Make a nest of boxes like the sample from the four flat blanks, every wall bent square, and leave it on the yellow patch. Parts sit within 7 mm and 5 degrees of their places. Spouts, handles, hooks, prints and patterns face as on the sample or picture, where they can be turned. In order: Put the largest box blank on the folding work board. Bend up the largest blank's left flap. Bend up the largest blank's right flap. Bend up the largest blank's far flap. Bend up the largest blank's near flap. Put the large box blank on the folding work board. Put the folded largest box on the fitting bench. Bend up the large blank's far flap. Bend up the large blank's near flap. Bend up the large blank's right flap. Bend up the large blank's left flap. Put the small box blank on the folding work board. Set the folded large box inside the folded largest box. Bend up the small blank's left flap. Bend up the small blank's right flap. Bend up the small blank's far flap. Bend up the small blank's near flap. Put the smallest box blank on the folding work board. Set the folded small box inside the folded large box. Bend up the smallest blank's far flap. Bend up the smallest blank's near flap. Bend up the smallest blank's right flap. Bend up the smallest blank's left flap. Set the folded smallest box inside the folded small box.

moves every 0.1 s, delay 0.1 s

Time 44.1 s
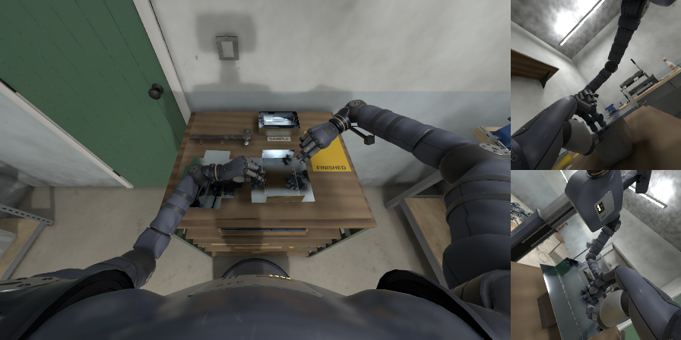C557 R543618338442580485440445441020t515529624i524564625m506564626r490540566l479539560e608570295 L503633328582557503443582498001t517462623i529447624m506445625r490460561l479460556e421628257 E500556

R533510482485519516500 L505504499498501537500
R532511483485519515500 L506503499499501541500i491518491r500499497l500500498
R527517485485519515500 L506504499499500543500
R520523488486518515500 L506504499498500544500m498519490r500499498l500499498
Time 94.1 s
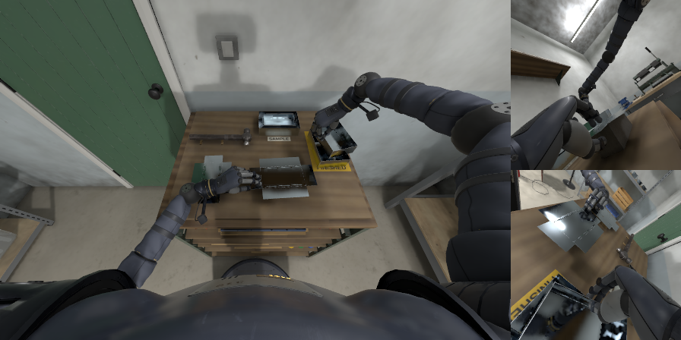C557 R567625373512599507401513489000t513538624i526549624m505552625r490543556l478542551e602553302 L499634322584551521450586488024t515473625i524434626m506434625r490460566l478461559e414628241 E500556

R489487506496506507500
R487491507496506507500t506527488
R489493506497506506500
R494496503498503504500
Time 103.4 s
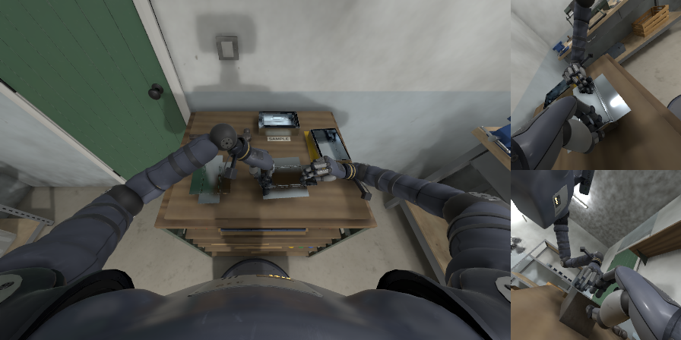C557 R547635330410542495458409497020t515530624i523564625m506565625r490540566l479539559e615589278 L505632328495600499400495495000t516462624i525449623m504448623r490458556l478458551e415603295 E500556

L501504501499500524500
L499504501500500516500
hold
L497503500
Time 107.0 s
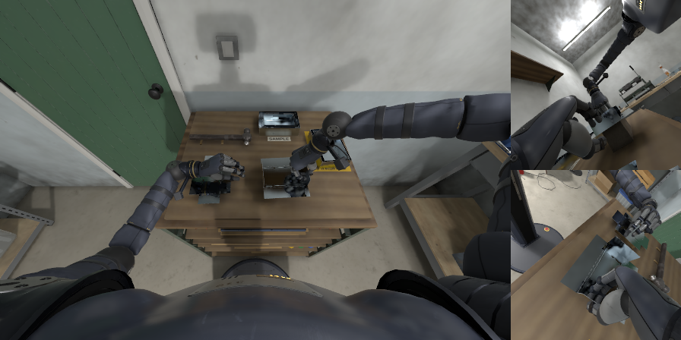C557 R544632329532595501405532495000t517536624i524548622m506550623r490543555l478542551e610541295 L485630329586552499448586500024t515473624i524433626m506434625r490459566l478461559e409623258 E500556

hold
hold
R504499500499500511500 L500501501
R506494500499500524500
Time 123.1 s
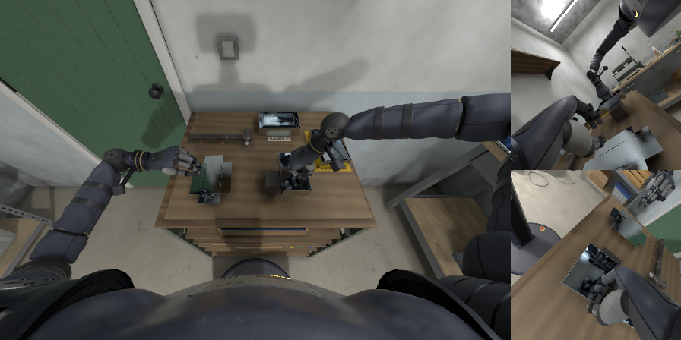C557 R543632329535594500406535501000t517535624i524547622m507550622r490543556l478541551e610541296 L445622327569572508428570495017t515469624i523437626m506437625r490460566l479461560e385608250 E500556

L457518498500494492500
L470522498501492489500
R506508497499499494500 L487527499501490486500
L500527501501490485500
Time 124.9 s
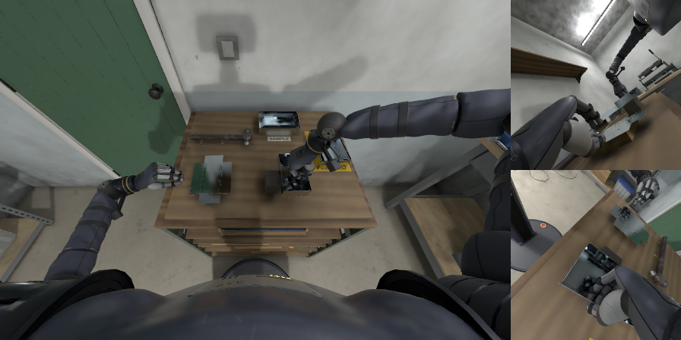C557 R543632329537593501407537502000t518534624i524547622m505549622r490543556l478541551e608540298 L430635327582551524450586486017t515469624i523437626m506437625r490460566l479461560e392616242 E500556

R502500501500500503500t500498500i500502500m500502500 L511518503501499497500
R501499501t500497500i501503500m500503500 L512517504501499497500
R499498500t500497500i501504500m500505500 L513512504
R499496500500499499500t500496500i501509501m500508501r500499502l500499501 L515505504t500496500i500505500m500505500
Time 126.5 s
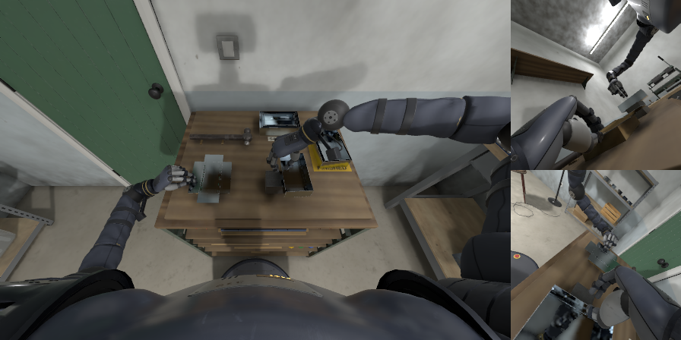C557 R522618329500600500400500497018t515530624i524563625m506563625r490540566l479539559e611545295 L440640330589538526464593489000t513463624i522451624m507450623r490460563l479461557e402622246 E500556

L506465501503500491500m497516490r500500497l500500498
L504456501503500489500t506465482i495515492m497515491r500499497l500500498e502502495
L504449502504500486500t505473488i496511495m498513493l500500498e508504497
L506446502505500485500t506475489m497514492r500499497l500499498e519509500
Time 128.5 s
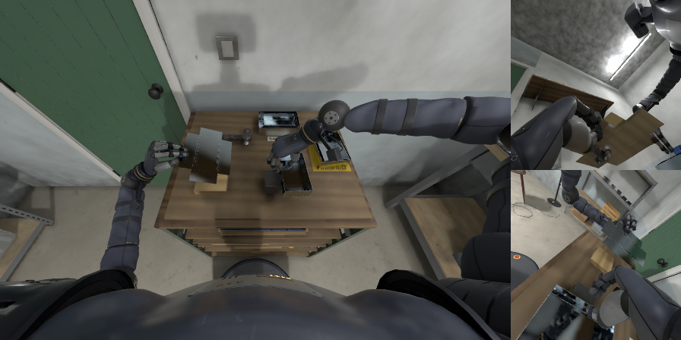C557 R521618329500600500400500497018t515530624i524563625m506563625r490540566l479539560e611545295 L445603331596504528496600499000t513460623i523450625m506448625r490457556l478458551e413628245 E500556

R502516499t500504500i500495500m500496500r500500501l500501500
R502517499500498500500i500495500r500500501l500500501
R502514500t499500501i500496500m500497501l500500501
Rt500502501i500495500m500496501
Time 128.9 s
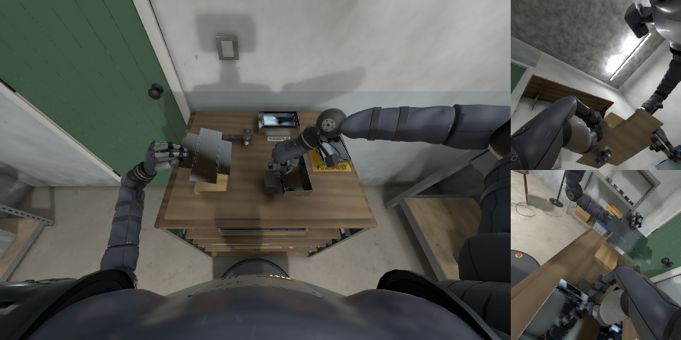C557 R522625329500600499400500495009t515534624i524558625m506559625r490540567l479539560e610548296 L445603332596504528496600499000t513460623i523450625m506448625r490457556l478458551e413628245 E500556

R500501500t500504500i500495500m500495500r500500499 Lm498521484
Rt500505500i500501500m500494500
Rt500505500i500502500m500495500
Rt500502499i500498499m500499499
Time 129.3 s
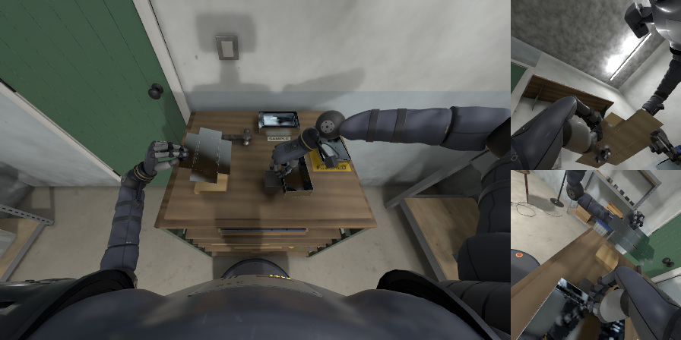C557 R522626329500600500400500495002t515538625i524555625m507554626r490540566l478539560e610549296 L445603332596504528496600499000t513460623i523450625m506448624r490457556l478458551e413628246 E500556

R500496500t501512495i498492497m499495496r500500498l501500498
R501488501t502522490i497487495m499490493r500500497l501500497
R505480506t503527487i497486495m499487493r500500497
R512477513r500500497l501500497 Lt508467483m498522485
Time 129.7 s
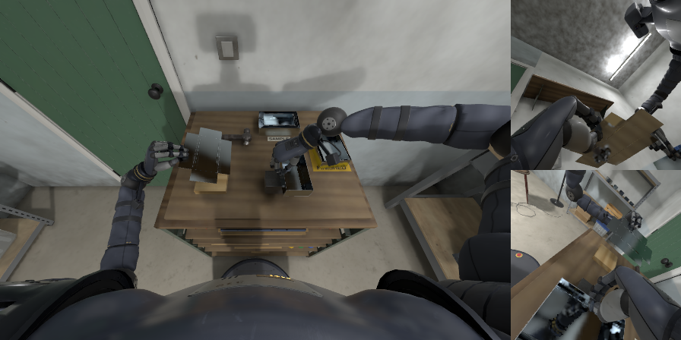C557 R523622329500600500400500495000t515539624i523552625m507552624r490540564l479539558e611548296 L445603331596504528496600499000t513460623i523450625m507448624r490457556l478458551e413627245 E500556

R521480524i497488495r500500497
R529487533r500500497l501500498
R534495538500499500500r500500497l500500498
R536499541
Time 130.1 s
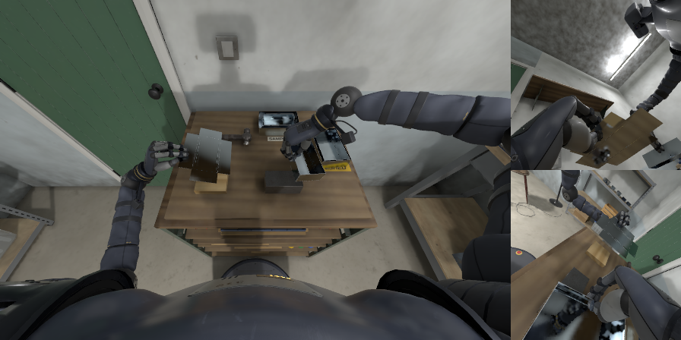C557 R531615339500600500400500495000t515539624i524551625m509552624r490540561l479539555e613547294 L445603332596504528496600499000t513461623i523450625m506448624r490457556l478458551e413628246 E500556

R536500541t504527487r500501497l500500498
R535500540500499499500
R535503540
R535506541r500501499l500501499 Lm498522484
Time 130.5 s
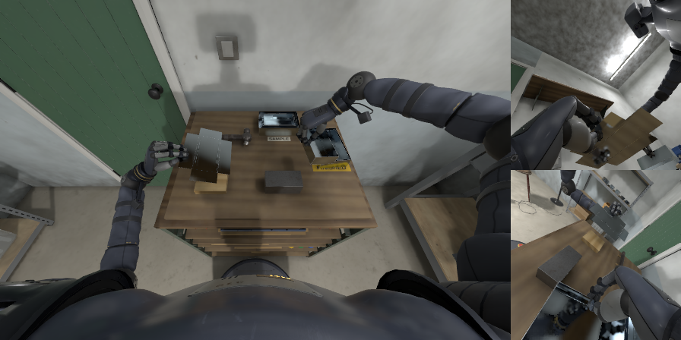C557 R549615358500600499400500493000t515539624i524551625m509552624r490541557l479539553e610551296 L445603332596504528496600499000t513461623i523450625m506448624r490457556l478458551e413628245 E500556

R533509537
R528508532
R520506522501499499500r499501499l500501499
R509502510
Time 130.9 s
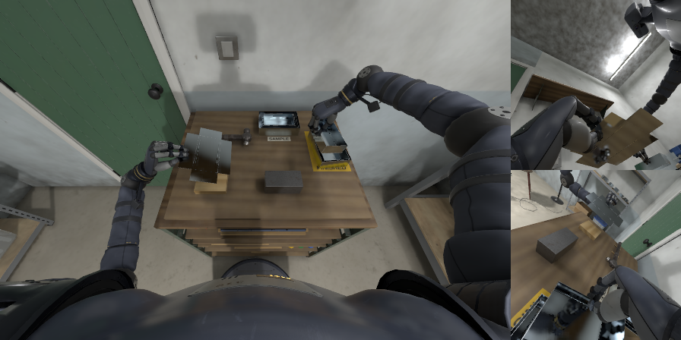C557 R562619373499600499400499493000t515539624i524551625m509552624r490541557l478540552e601555303 L445603331596504528496600499000t513461623i523450625m506448624r490457556l478458551e413627245 E500556

hold
hold
hold
R502501500500501499500 L516497498t507468484m497523483
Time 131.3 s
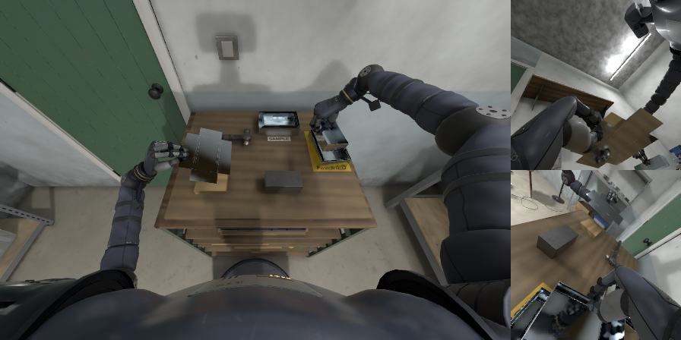C557 R563619375500600500400500492000t515539624i524551625m509552624r490542556l478541551e599556305 L445603332596504528496600499000t513461623i523450625m506448624r490457556l478458551e413628246 E500556

R503502499500502499500 L533495496
R505503498499502499500 L546493495500501500500
R507504497499502499500 L551491494e520507494
R507504498500503499500 L553491493500501499500e520506494
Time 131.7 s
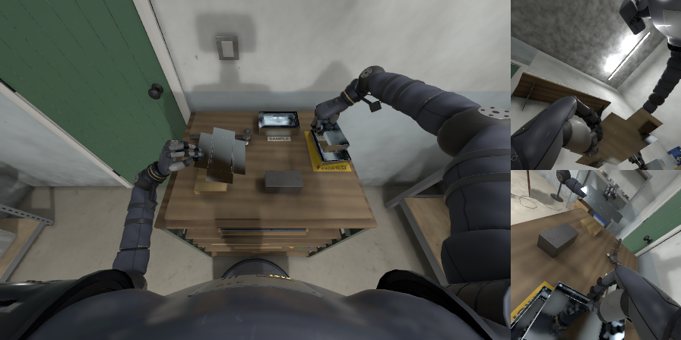C557 R565621374501600499400501495000t515539624i524551625m509552624r490542556l478541551e599557304 L460600330596504527496600499000t513461623i523450625m506449624r490457556l478458551e419630244 E500556

R506504498500503499500 L551492493e520505495
R506504498499502499500t505527487i497490495m496487493r500501500l500501500 L551492494500501500500e512503498
R506505498499502499500 L552493494e508502500
R506505498499502499500 L549499495500501502500e503500503
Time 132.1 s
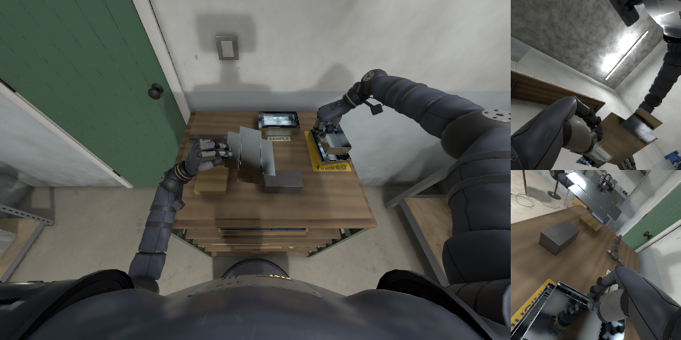C557 R567623373502600498400502498000t516539624i524551625m509552624r490542556l478542551e601557303 L483597327597504525496600499000t513461623i523450625m506449624r490457556l478458551e426632242 E500556

R505505498500502499500 L545507495499501504500e504500504
R504505499500502499500 L536520496498501507500e498499503
R502505499 L526531498498501509500e494499503
L512538499497500512500m497523482e490498500
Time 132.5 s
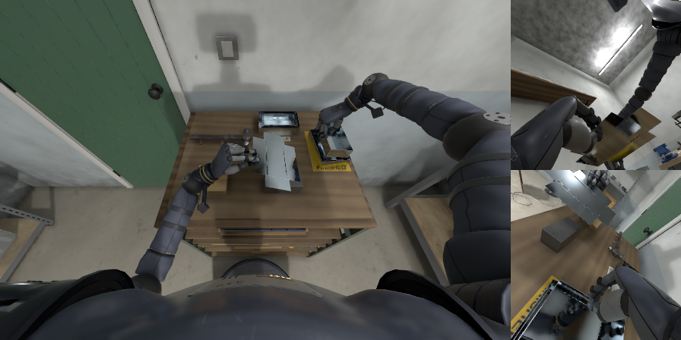C557 R569625373503600498400503501000t516539624i524551625m509552624r490543556l478542551e602558302 L499601325597510524491600497000t513461624i523450625m506449624r490457556l478458551e427632243 E500556

L501539499497500512500e487497498
L495536498497500512500
L495532498498500511500
L496525499498500508500
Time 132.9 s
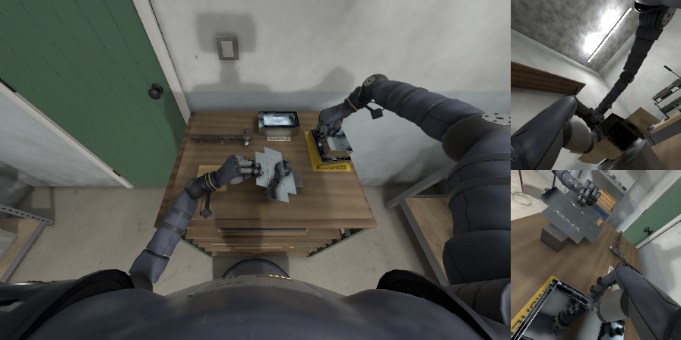C557 R570626373504600498400504501000t516539624i524551625m509552624r490543556l478542551e602558302 L502619325593529523472596493000t513461624i523450625m506450623r490457556l478458551e422631242 E500556

L498518499498500506500t505474489i496514493m498517488
L499511499499500505500t502490497i499505498m499505497
L499507500499500504500t500499500i499498501m500498501
L500506500499500504500t500500499i498496501m500496501
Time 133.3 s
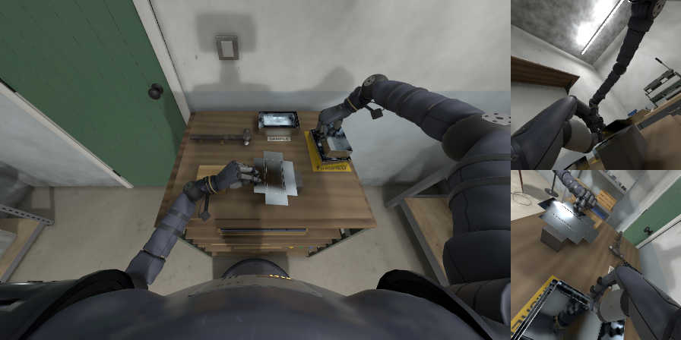C557 R570626373504600498400504501000t516539624i524551625m509552624r490543556l478542551e602558302 L501627324590537522464593491000t514464625i526452624m506451622r490457556l478458551e420630242 E500556

L500508500499500505500t500501499i499495500m501495501
L500510500499500506500t500502499i500495500m501495500
L500511500499500506500t501510499i500485500m500488501r500502504l500502504
L500510500498500505500t501511500i500487501m500489502r500501504l500501503
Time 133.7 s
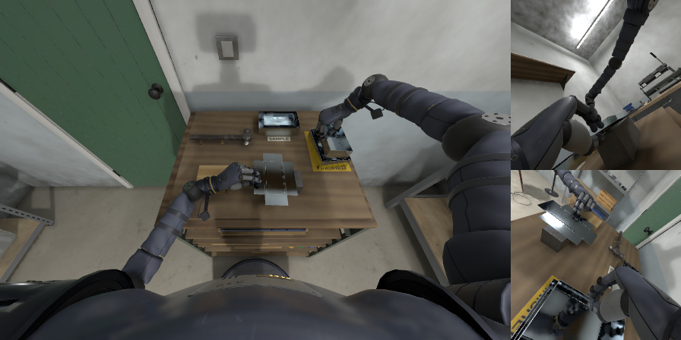C557 R570626373504600498400504501000t516539624i524551625m509552624r490543556l478542551e602558302 L501631325587545521456589490007t513467624i524445625m507444623r490457556l478458551e418629243 E500556

L500508500498500505500t502510500m500491502r500502507l501502506
L500505499t501503501l501500503
Lt500498500r500500504l500500503
Lt500496500r500500502l500500502
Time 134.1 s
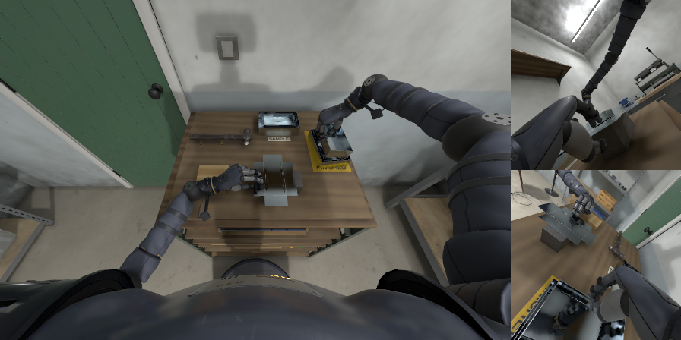C557 R570626373504600498400504501000t516539624i524551625m509552624r490543556l478542551e602558302 L501634324584550520451587488028t515477624i524434625m507434625r490460563l478460556e416629244 E500556

L500499500r500500502
hold
Lr500500501l501500501
hold
R499499499 L499499500
Ll500501501
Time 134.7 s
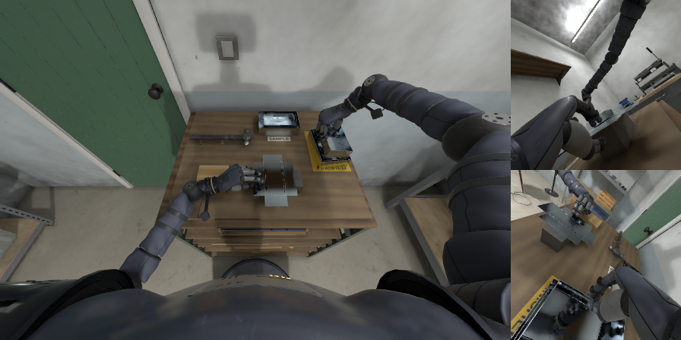C557 R570626373504600498400504501000t516539624i524551625m509552624r490543556l478542551e602558302 L501634324584550520452587488025t515474624i524434625m507434625r490460566l479460559e416629243 E500556

hold
hold
R500500500500498500500t506527487i497490496m496486492
R500500500500496500500
R500503500
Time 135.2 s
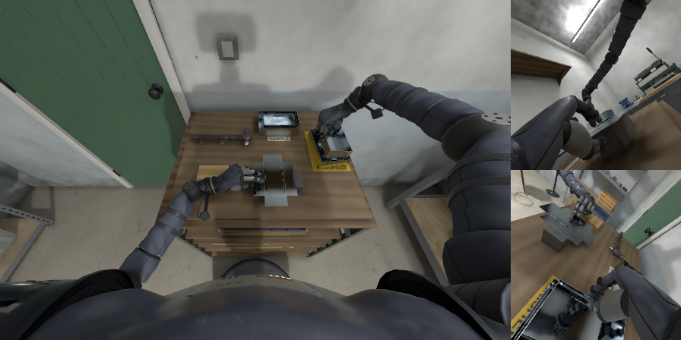C557 R569626372503600498400503499000t516539624i524552625m508552624r490543556l478542551e602558302 L500634325584550520452587488025t515474624i524434625m507434625r490460566l478461560e416629243 E500556

R500506500t505527487m498489494
R500508500
R500508500501500499500
R500510500501500498500
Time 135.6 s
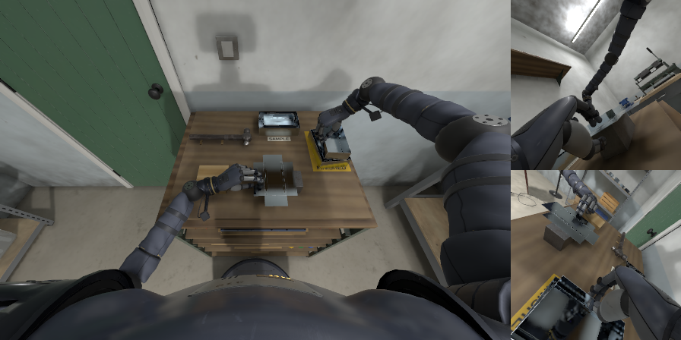C557 R569629373504600498400504498000t517540624i524553625m508552624r490543556l478542551e600560303 L500634325584550520452587488025t515474624i524434625m507434625r490460566l478461560e416629243 E500556

R499513500
R498514500500500498500
R498511500500500497500
R499506500t504525488i496488495m497487493
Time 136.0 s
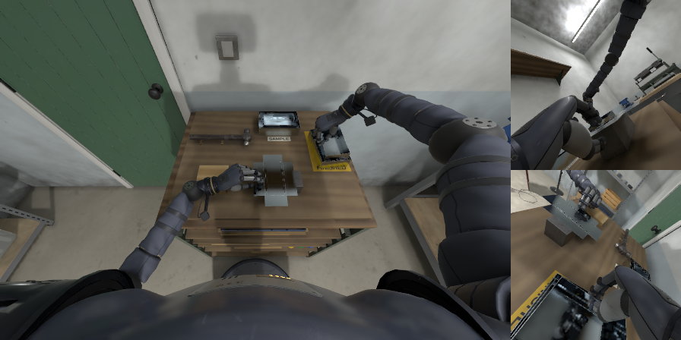C557 R569634373507600498400507498000t517540623i525553625m508552625r490543556l478542551e599562303 L500634324584550520452587488025t515474624i524434625m507434625r490460566l478461560e416629243 E500556

hold
hold
Ri497487494m499489494
hold
hold
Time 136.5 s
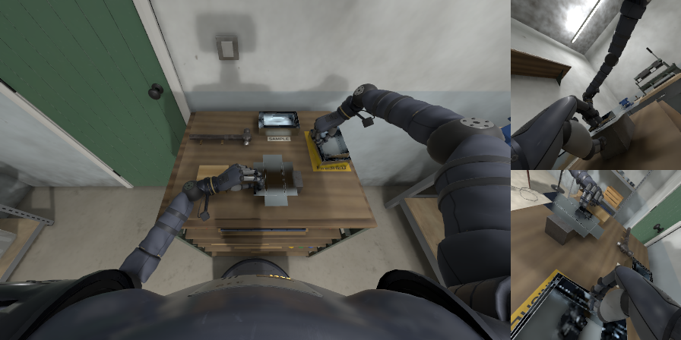C557 R569635373508600498400508497000t516540623i523553625m506552625r490543556l478542551e599562304 L500634325584550520452587488025t515474624i524434625m507434625r490460566l478461560e416629244 E500556

R499499500501500497500
R499497500501499494500
R498496500500498492500e497489503
R497496500500498492500e496489503
